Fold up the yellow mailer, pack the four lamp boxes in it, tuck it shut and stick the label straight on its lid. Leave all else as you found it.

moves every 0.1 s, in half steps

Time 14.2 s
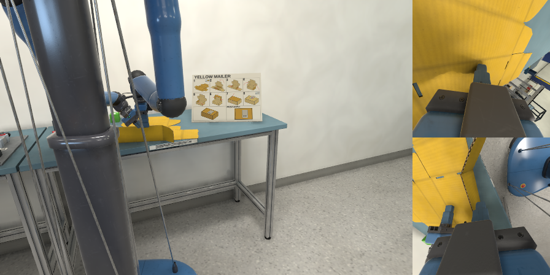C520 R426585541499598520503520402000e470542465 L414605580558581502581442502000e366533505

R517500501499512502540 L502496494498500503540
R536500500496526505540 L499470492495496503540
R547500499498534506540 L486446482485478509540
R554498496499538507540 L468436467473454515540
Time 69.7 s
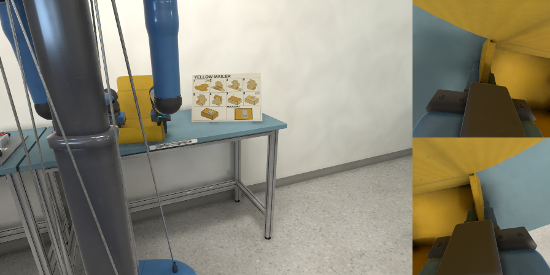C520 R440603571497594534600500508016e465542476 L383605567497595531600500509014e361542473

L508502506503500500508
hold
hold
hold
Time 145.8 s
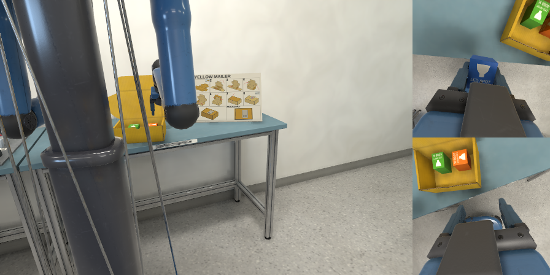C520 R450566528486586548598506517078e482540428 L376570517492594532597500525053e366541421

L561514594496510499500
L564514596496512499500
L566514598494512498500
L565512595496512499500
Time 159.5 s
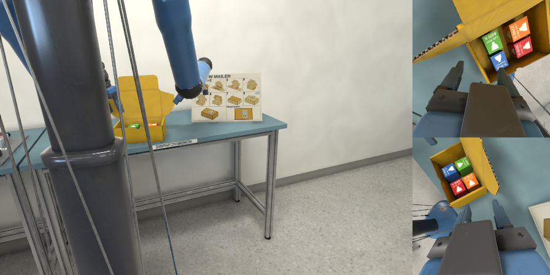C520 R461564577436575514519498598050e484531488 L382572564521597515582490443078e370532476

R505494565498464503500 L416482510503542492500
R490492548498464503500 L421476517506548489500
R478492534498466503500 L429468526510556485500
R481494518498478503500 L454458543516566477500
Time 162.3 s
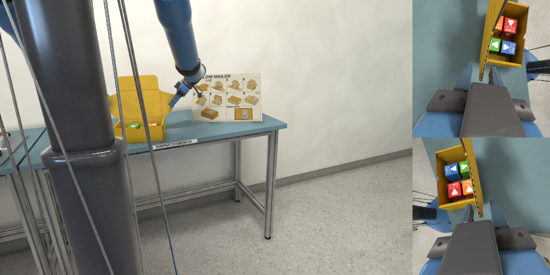C520 R450571587432573496495501600040e482513511 L373565580557582504508499400040e356514500

hold
hold
hold
hold
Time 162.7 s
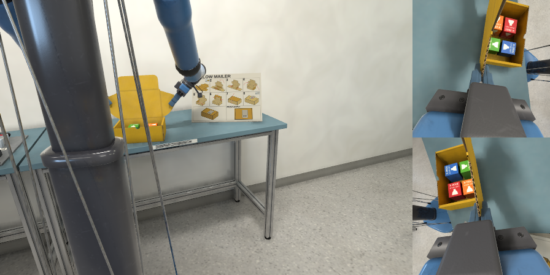C520 R450571587432573496495501600006e482513511 L373566581557582504507499400006e356514500

hold
R500500497503510500500 L501500496502490501500
R497502490504526498500 L504502485504472501500
R496504479504540498500 L507502475506456502500
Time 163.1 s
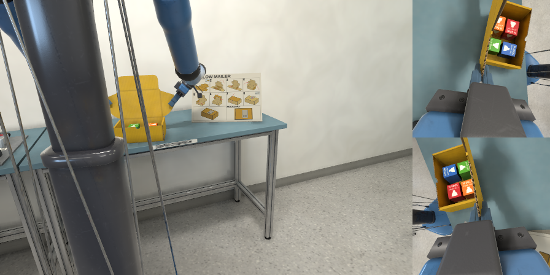C520 R450571586432573503504500600006e482519505 L373566580556582510517501402006e356519495

R494504472506550499500 L511502470506444502500
R491504470507556501500 L513502470506438499500
R488506473504558501500 L517504472506438499500
R486504476502558501500 L520504478504440498500
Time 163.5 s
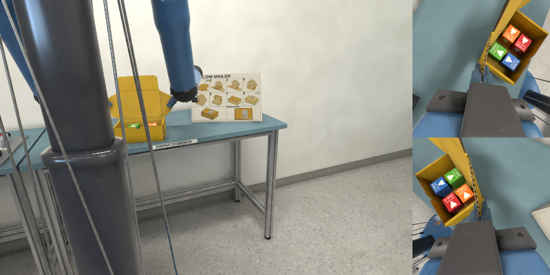C520 R449571580439572534544495590006e479534481 L375566573545581538559505419006e362533474

R485504478502558501500 L522504482502440497500
R482504481500560503500 L522502485502442497500
R478504483499560504500 L523502487500442497500
R478504485499558504500 L525502491500442497500
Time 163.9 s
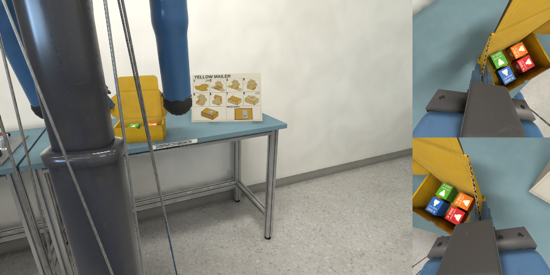C520 R445571576459570558580496560006e475540463 L379566569525579555589504454006e368539460

R477506487499558504500 L526504493502442497500
R476506489502558504500 L526504493504442495500
R476506491503558505500 L527504495504442495500
R479510491512552507500 L523508493511450496500
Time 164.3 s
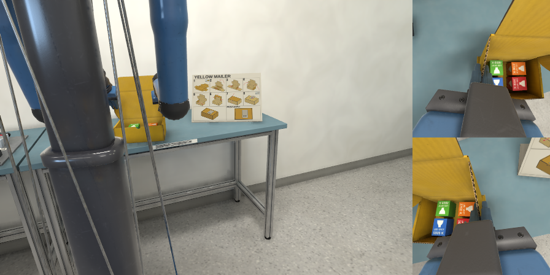C520 R441571573487568572598499519006e473541456 L384566568500577564600501499006e372540454

R484518488528542509500 L520518485528460497500
R491522483537526508500 L515524478537474498500
R496522482536510506500 L507524478536490500500
R501522486534500502500 L502524478533500503500
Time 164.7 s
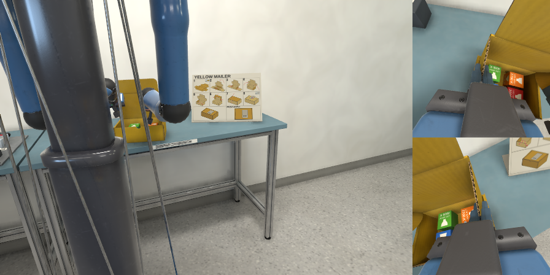C520 R438575570500550587600503498006e475542448 L387570565486561578598497519006e371542442

R503520487533498500500 L500524480532504505500
R501520488530498501500 L500522484529504502500
R502518491526498500500 L498520486526502503500
R503516492524498501500 L500520487525502504500
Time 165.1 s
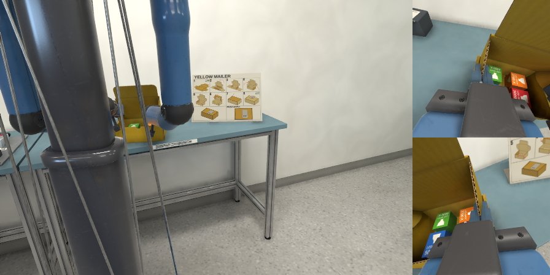C520 R439579568498527596600504501006e477542444 L387575561487541590599496517006e368542432

R501514493522498502500 L501518488522504502500
R498508496513498500500 L502510491512502501500
L501504496504500501500
hold
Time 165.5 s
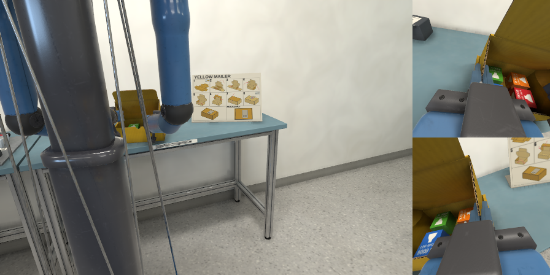C520 R439582567496515599600504503006e477542444 L387577559487529595599496515006e367542431

hold
R500498500 L500500500500500500540
L500500500500500500540
L500500500500500500540
L500500500500500500540
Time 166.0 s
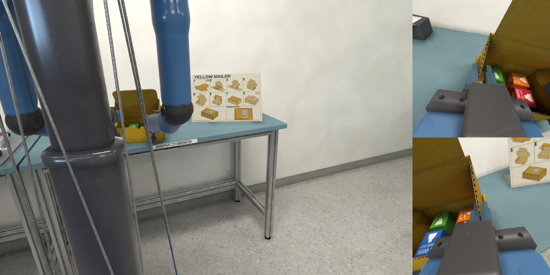C520 R439581567496515599600504504006e477542444 L388578559487529595599496514025e367542430

L499498502500500500537
hold
hold
L500500500
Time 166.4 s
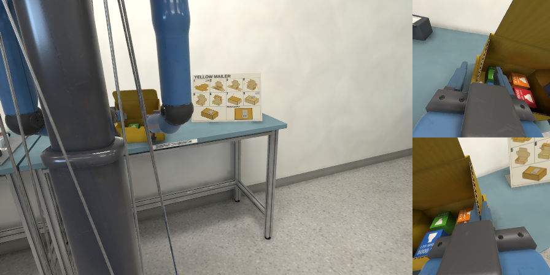C520 R439581567496515599600504504006e477542444 L387578559487529595599496514062e367542431

L501498496
L504492475
L506484454499502502500
L510468442493504509500
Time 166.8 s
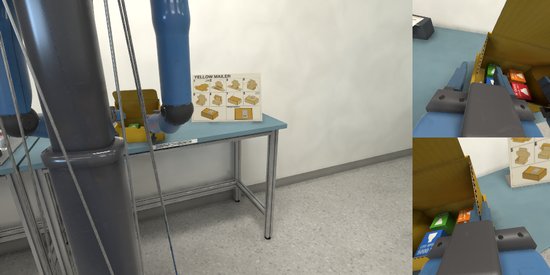C520 R439581567496515599600504504006e477542444 L388575552488530595599498514062e365541426

L510452445488506519500
L509446469482512526500
L507444495476516534500
L506442505474518536500
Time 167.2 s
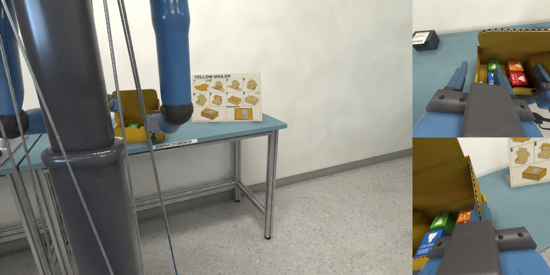C520 R439581566496515599600504503006e477542444 L390563546489542590598521503062e361540421

L507438508473522537500
L508432509469528542500
L510426510465532544500
L511420511464540546500
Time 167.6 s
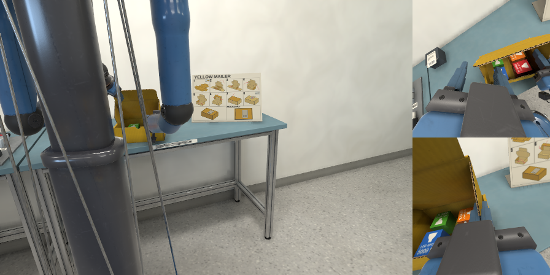C520 R439581566496515599600504504006e477542444 L392547548492559580584547473062e366542430

L513410513460548550500
L520416520462552552500
L531436532466554547500
L545472546474550543500
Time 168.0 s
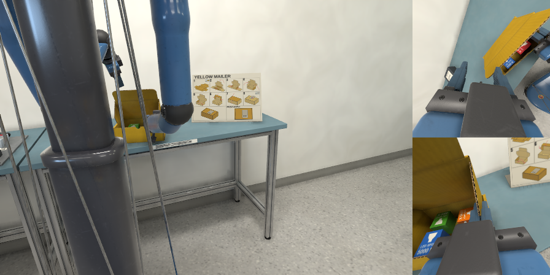C520 R439581566496515599600504504006e477542444 L397532552496575566549558436062e377539456

L560512560485544539500
L564534561492536532500
L558538553499526524500
L542532528496516515500
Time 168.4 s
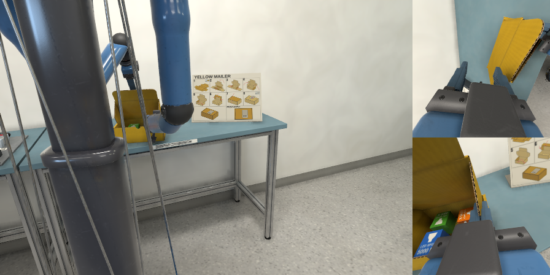C520 R439581566496515599600504504006e477542444 L412538565494580560511560421062e385534469

L526522490489508507500
L511522463484504500500
L506536451481502498500
L505550455483500499500
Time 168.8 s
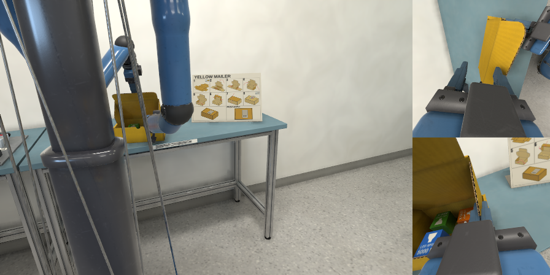C520 R439581566496514599600504504006e477542444 L414545558495586550509551414061e386534468

L503562470488500499500
L500570487496500499500
L499570504
L496566518493500499500
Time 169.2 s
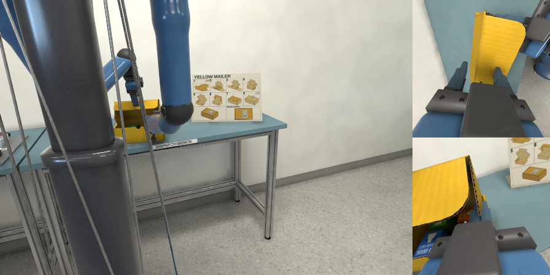C520 R439582566496514599600504504006e477542444 L415559557495588547509548413061e383537463

L496562528477500497500
L497552530465500496500
L496536525462498496500
L498520516470500497500
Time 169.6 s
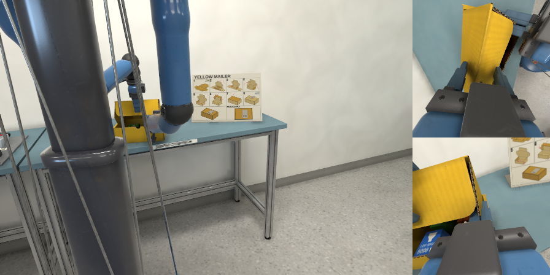C520 R439582567496515599600504503006e477542444 L414568562497597524510524403062e385531475

L498508509
hold
L498502499500498500500
hold
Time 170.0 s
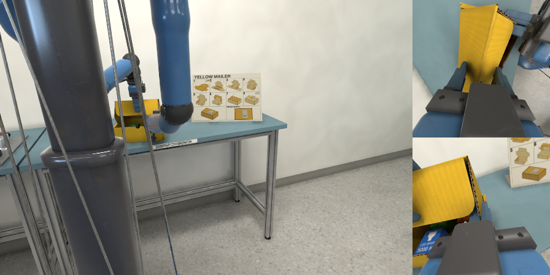C520 R439582567496515599600504503006e477542444 L414568562498598520510520403062e386530478

hold
R500500500502500501514 L497500508517504501490
L494500513529506502500
L495500509522504502500
